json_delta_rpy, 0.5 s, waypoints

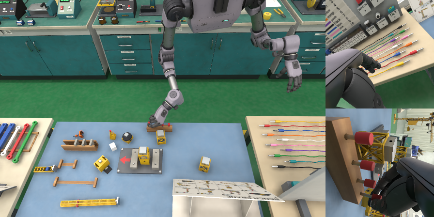R 344 -457 800, -23 -78 -58, 96 -27 -1, 8, tips 15 35 124, 21 58 126, 5 58 125, -11 40 60, -27 37 55. L 396 329 969, 0 0 -100, -100 0 0, 96, tips 15 12 123, 26 -105 124, 5 -106 125, -16 -106 122, -40 -102 103. Base. Camera 1028 -508 1802, -61 12 -79, 24 97 -4

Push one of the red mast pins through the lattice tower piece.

{"right": {"position": {"x": 3.4, "y": -4.2, "z": 50.3}, "rotation": {"roll": 4.6, "pitch": -8.9, "yaw": -7.2}, "grip": 0.00, "thumb": {"thumb_x": 2.0, "thumb_y": 13.6, "thumb_z": -4.5}, "index": {"index_x": -1.0, "index_y": -8.1, "index_z": -2.8}, "middle": {"middle_x": 0.0, "middle_y": -5.8, "middle_z": -2.7}, "ring": {"ring_x": 0.0, "ring_y": 1.0, "ring_z": -3.0}, "little": {"little_x": -0.2, "little_y": 1.8, "little_z": -3.7}}, "left": {"position": {"x": 0.0, "y": 0.1, "z": 0.0}, "thumb": {"thumb_x": -0.1, "thumb_y": -0.1, "thumb_z": 0.0}, "middle": {"middle_x": 0.0, "middle_y": 0.1, "middle_z": 0.0}}, "base": {"forward": 0.0, "left": -0.1, "turn_left": 0.0}}
